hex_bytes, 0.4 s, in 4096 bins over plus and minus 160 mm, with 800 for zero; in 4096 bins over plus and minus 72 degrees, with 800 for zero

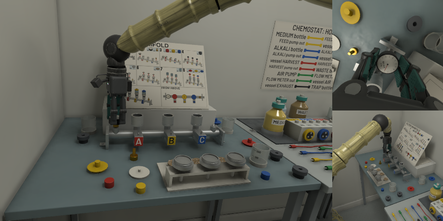R -157 253 706, 0 100 0, -42 0 91, 48. Camera 362, 2 29 96, 100 -8 0

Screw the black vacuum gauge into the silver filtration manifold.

7F68047F57FD801B6AA09
